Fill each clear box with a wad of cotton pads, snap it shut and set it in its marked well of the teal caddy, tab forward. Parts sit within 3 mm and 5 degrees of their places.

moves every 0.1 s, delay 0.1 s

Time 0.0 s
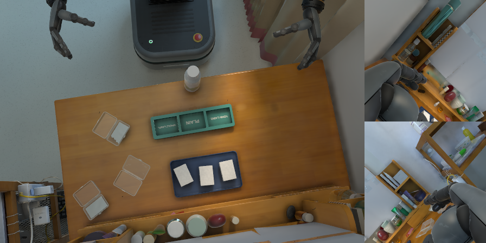C581 R421806362580511441441500420096t517487622i529606624m506607625r482607621e407775493 L582793346421518441439492579096t517513622i529394624m506393625r482393621e565796473

hold
B504500500
B515500498
B530500497
B543500495
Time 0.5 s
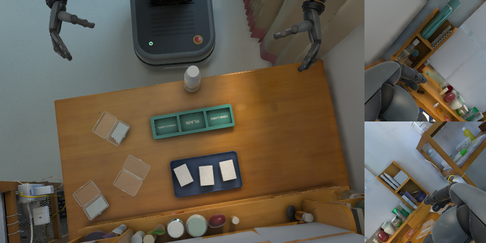C581 R421805361580511441440499420096t517487622i529606624m506607625r482607621e407775490 L582792345421518441440492579096t517513622i529394624m506393625r482393621e565796471

B553500494
B558500493
B557500493
B553500494
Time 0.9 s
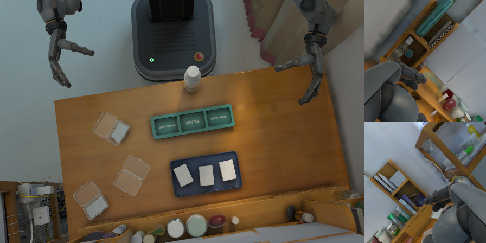C581 R421806336579511439439500421096t517487622i529606624m506607625r482607621e409775470 L582793317420518443441492580096t517513622i529394624m506393625r482393621e566796448

B545500494
B534500496
B520500498
hold
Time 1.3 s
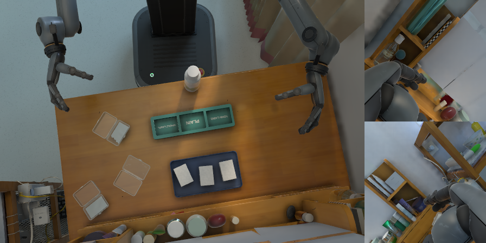C581 R421806319578512438438500422096t517487622i529606623m506607625r482607621e410775452 L580793297419518444442492581096t517513622i529394623m506393625r482393621e567796427

hold
hold
hold
hold
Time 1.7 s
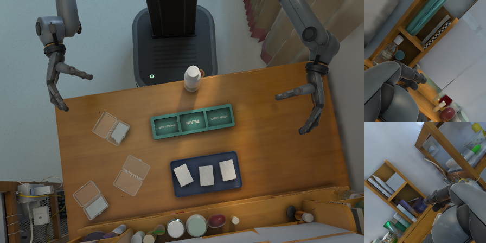C581 R421805320578511438438499422096t517487622i529606623m506607625r482607621e410775450 L580792298419518444442492581096t517513622i529394623m506393625r482393621e567796425

hold
hold
hold
hold
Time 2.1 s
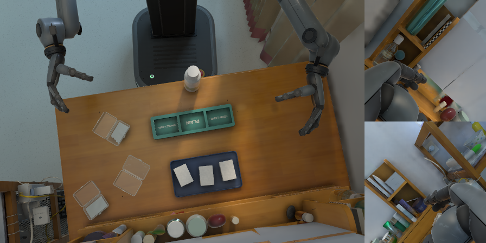C581 R421806319578511438438500422096t517487622i529606623m506607625r482607621e410775450 L581793298419518444442492581096t517513622i529394623m506393625r482393621e567796425

hold
R500501499 L500501499
R500504500e500504500 L500504500e500504500
R500510500e500511500 L500510501e500511500
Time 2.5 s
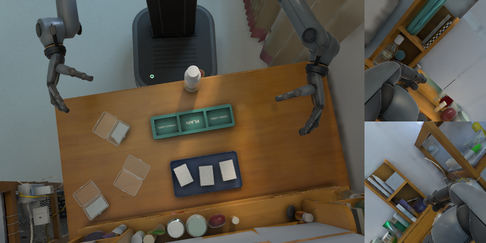C581 R421806319578511438438500422096t517487622i529606623m506607625r482607621e410775450 L581793297419518444442492581096t517513622i529394623m506393625r482393621e567796425

R500516500e500517500 L500516500e500517500
R500521500e500520500 L500521500e500520500
R500526500e501523499 L500526499e499521500
R500525500e501523499 L500526500e499521500
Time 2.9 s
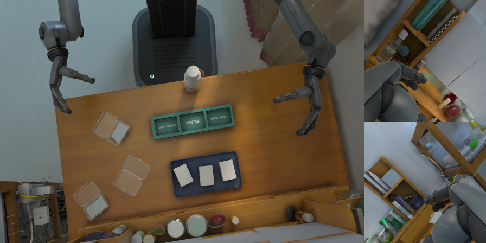C581 R421814319578511438438500422096t517487622i529606623m506607625r482607621e411782450 L581801298419518444442492581096t517513622i529394623m506393625r482393621e567802425

R500522500e500521500 L500522500e500521500
R500520500e500520500 L500520500e500521500
R500520500e500520500 L500520500e500520500
R500521500e500520500 L500521500e500520500
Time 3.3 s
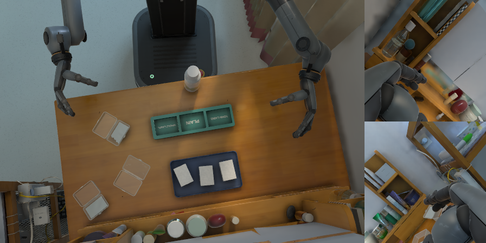C581 R421824319578511438438500422096t517487622i529606623m506607625r482607621e411791449 L581811298419518444442492581096t517513622i529394623m506393625r482393621e567812425

R500519500e500520500 L500519500e500520500
R500518500e500520501 L500518500e500520500
R500520500e500520500 L500520500e500520500
R500520500e500520500 L500520500e500520500
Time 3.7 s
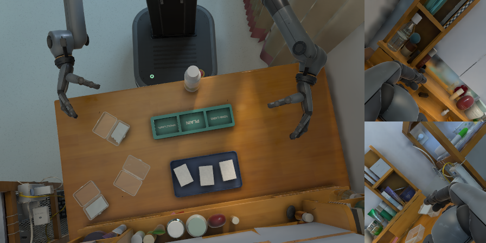C581 R421833319578511438438500422096t517487622i529606623m506607625r482607621e411800449 L581820298419518444442492581096t517513622i529394623m506393625r482393621e567820425

R500519500e499520500 L500519500e500520500
R500520500e500520500 L500520500e500520500
R500520500e500520500 L500520500e500520500
R500517500e499519501 L500517500e501520500
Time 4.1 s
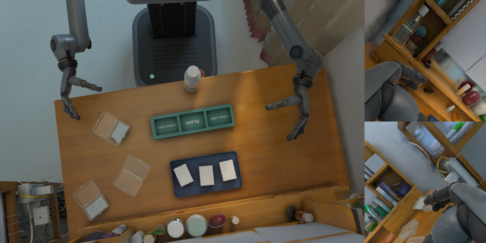C581 R421841319578511438438500422096t517487622i529606624m506607625r482607621e411809449 L581828298419518444442492581096t517513622i529394623m506393625r482393621e567829425

R500511500e498515502 L500511500e501517500
hold
hold
hold
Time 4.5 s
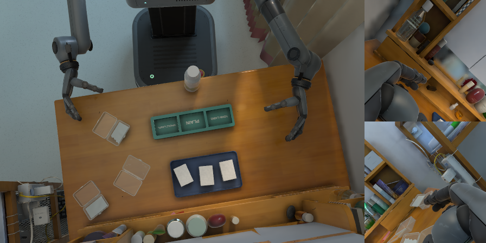C581 R421845319578511438438500422096t517487622i529606623m506607625r482607621e410815450 L581832298419518444442492581096t517513622i529394623m506393625r482393621e567836425

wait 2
Lm500501500
Lm500515500r501508501
Lm500547486r503537497
Li500501500m500554466r505562472
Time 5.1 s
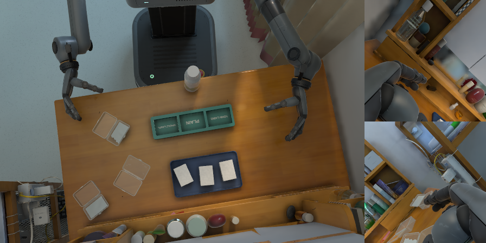C581 R421846319578511438438500422096t517487622i529606623m506607625r482607621e410815450 L581833298419518444442492581096t517513622i529394623m506398625r482395621e567836425

Lm500540455r504553453
Lm500517466r501526453
Lr500505474
hold
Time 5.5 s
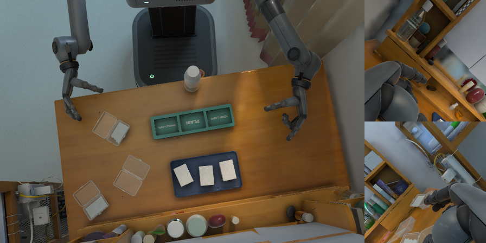C581 R421846319578511438438500422096t517487622i529606623m506607625r482607621e410815450 L581833298419518444442492581071t517513622i529395624m506455580r487460577e567836425

Lr500499497
Rm500499500
Rm500485500r501492501 Lr500500499
Rm500453486r503463497
Ri500499500m500446466r505438472
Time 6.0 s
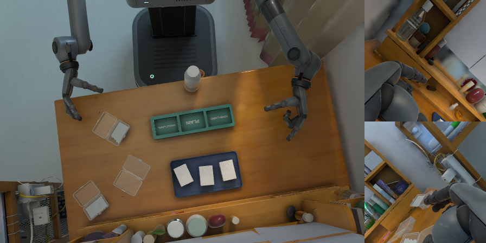C581 R421846319578511438438500422096t517487622i529606624m506602625r482605621e410815450 L581833298419518444442492581071t517513622i529395624m506456575r487459567e567836425

Rm500460455r504448451
Rm500483466r501475456
Rr500495477
hold
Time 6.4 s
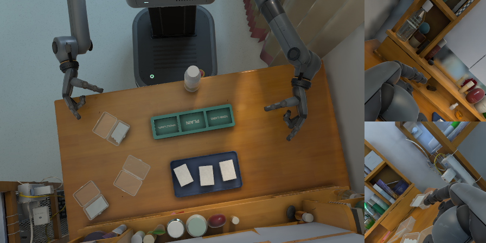C581 R421846319578511438438500422072t517487622i529605624m506545580r487541577e410815450 L581833298419518444442492581071t517513622i529395624m506456575r487460567e567836425

Rr500500495
R507498491502501501500t500505502i499490502
R520494475504504502500t500511502i498484502
R529491463506506503500i499485501r500500499
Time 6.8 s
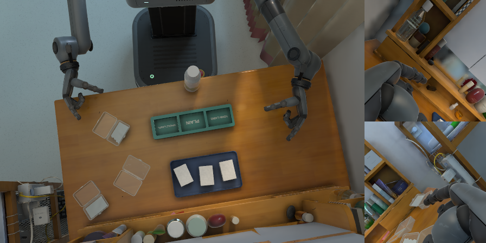C581 R421846318578512438438500422071t517487622i529604624m506544575r487540569e410816449 L580833298419518444442492581071t517513622i529395624m506456575r487460567e567836425

R531489459507506504500t500511500i499490499
R532490461508506504500t500510500i500497500
R533492463508507504500t500510500i500495500
R535493464508508505500t500502500i500494500m500500499r500500499e519527462
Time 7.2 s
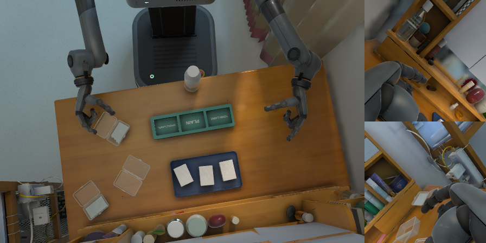C581 R435842300571522433431505428046t517503624i527586625m506544575r487540567e414826438 L581833297419518444442492581071t517513622i529395624m506456575r487460567e567836425

R538495466509508505500t500510500i499485499m500500497r500500497e523525458
R540498468510508505500t500502500i500499500m500500499r500501500e528522456
R542498469510508505500t500502500i500504500m500500501r500500501e521517451
R543499470510508505500e509511443
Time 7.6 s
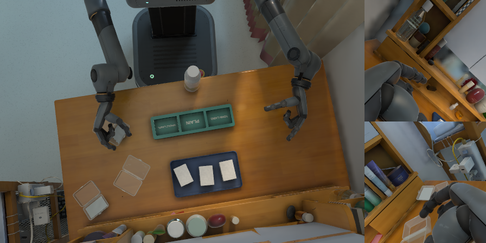C581 R450841284561536429422509438032t517511624i526576625m506544573r487540565e424837420 L581833298419518444442492581071t517513622i529395624m506456575r487460567e567836425

R544500471510508505500e503506436
R544501472511509506500e505500432 L500500500
R544502473511509506500e510494430
R546504478511509506500e516488433
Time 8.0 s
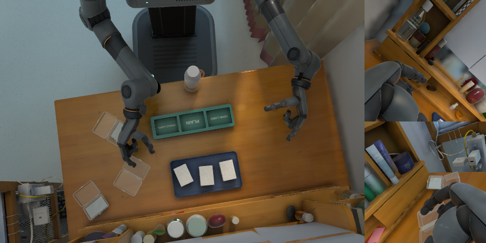C581 R469841271548551429414511450037t517510624i527582625m506544575r487540567e427840392 L580833298419518444442492581071t517513622i529395624m506456575r487460567e567836425

R547507485511509506500e522484439
R548511491512509506500e529480447
R549514496513509506500e543480459
R538511500510507505500e541486477
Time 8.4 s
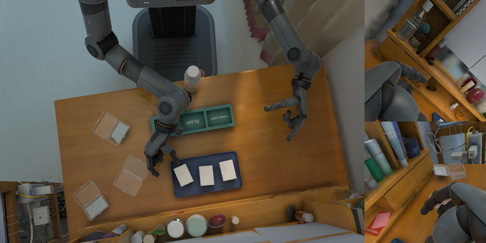C581 R489845263533566433407511465037t517510624i527582625m506544575r487540567e436833365 L581833298419518444442492581071t517513622i529395624m506456575r487460567e567836425

R519504501
R504500501501501500500
hold
hold
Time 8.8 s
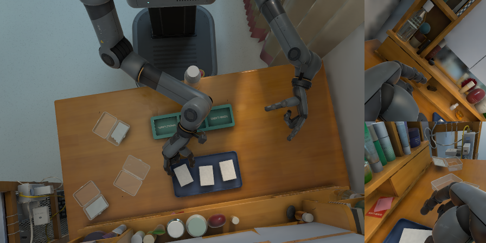C581 R499848263526573437404509472037t517510624i527582625m506544575r487540567e447829359 L581833298419518444442492581071t517513622i529395624m506456575r487460567e567836425

R502512495
R504523490
R503525491
R501523495500500500500
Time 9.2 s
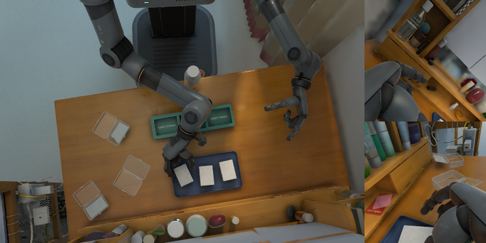C581 R499853261526573437404510472037t517510624i527582625m506544575r487540567e448829359 L581833298419518444442492581071t517513622i529395624m506456575r487460567e567836425

R500518499
R500511500
R500505500
R500502500
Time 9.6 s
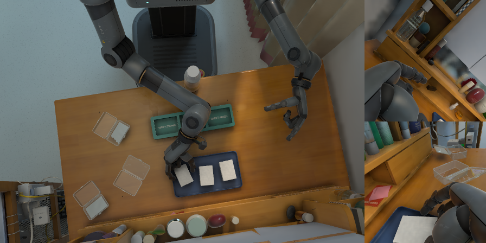C581 R500861260526573437404510472037t517510624i527582625m506544575r487540567e449829359 L581833298419518444442492581071t517513622i529395624m506456575r487460567e567836425

hold
hold
Rt500504500i500495500
hold
Ri500495500
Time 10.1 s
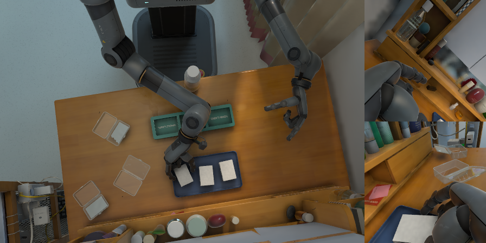C581 R500861260526573437404509472035t517511624i527581625m506544575r487540567e449829359 L581833298419518444442492581071t517513622i529395624m506456575r487460567e567836425

Rt500503500i500496500
Rt500503500
Rt500504500
Rt500501500i500498500
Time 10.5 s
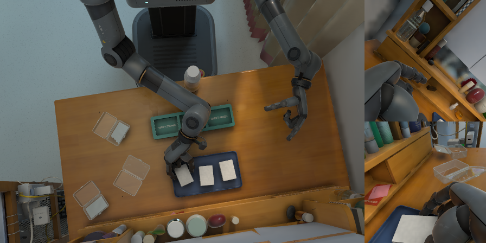C581 R500861260526573437404509472028t517515624i526575625m506544575r487540567e449829359 L581833298419518444442492581071t517513622i529395624m506456575r487460567e567836425

Rt500501500i500498500m500500498r500500499
Ri500497500r500500498
Rt500502500m500500498
Ri500498500
Ri500498500
hold
R500495500t500502500
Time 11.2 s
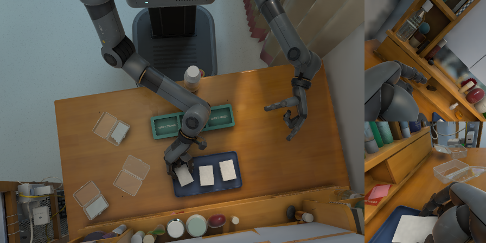C581 R500861260526573437404509472024t517518624i526571625m506544573r487540565e449829359 L581833298419518444442492581071t517513622i529395624m506456575r487460567e567836425

R500486500
R498475500i500499500m500500501e496497495
R495466500500499500500r500500501
R484468499500495500500i500498500
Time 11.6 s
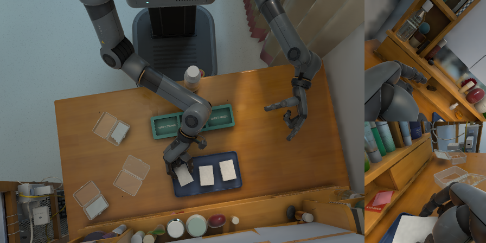C581 R499853260526573437405510472022t517519624i526571625m506544573r487540565e448829358 L581833298419518444442492581071t517513622i529395624m506456575r487460567e567836425

R467479496500489500500e456502498
R455490495500486500500t500502500e445503505
R450496494500484500500e447504514
R449498494500483500500i500498500e449501518
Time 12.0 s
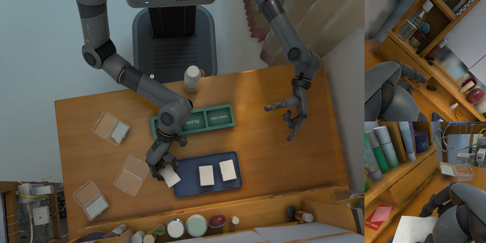C581 R485845258536573442411510456021t517519624i526570625m506544574r487540566e433829359 L581833298419518444442492581071t517513622i529395624m506456575r487460567e567836425

R451499495500483501500e449496518
R451502495500484500500t500502500e451492518
R450505494500484500500e453488517
R450507494500484500500t500503499i500498499e455483516
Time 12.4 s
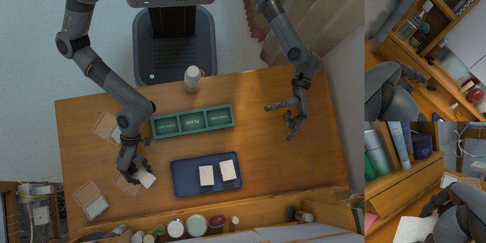C581 R466845257548573452422510438020t517520624i525569625m506544574r487540566e411828367 L581833298419518444442492581071t517513622i529395624m506456575r487460567e567836425

R451509494500484500500
R462508496500488500500i500498500
R482504498
R496501500500499500500
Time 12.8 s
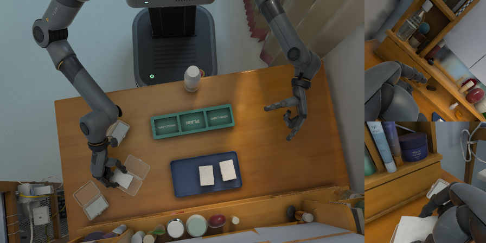C581 R445849255558573464439510422018t517522623i525568625m506544574r487540566e395821373 L580832298419518444442492581071t517513622i529395624m506456575r487460567e567836425

hold
hold
R507505496500501500500
R514510493
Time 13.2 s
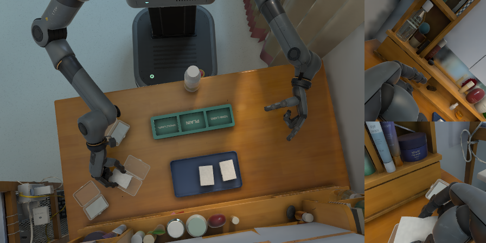C581 R445849255558573464439510421018t517521623i525568625m506544574r487540566e394820374 L581833298419518444442492581071t517513622i529395624m506456575r487460567e567836425

R514513494500502500500
R510513496
R506511498
R503509498
